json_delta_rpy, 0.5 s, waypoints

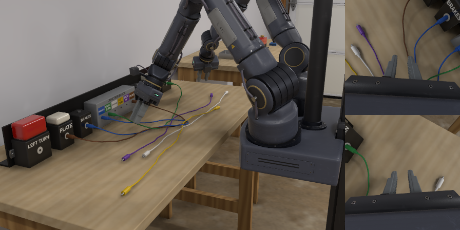R 515 -442 78, 31 -42 -85, -80 -60 0, 23. L 520 162 77, 33 40 -86, 79 -61 2, 23. Base. Camera -153 1259 530, 41 -85 -33, -90 -43 -2

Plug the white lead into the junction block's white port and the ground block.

{"right": {"position": {"x": -95.5, "y": -3.9, "z": -5.5}, "rotation": {"roll": 0.3, "pitch": 0.0, "yaw": -34.9}}, "left": {"position": {"x": -90.7, "y": 60.8, "z": -6.3}, "rotation": {"roll": -0.9, "pitch": 2.3, "yaw": 34.7}}, "base": {"forward": -0.2, "left": 0.0, "turn_left": 0.0}}
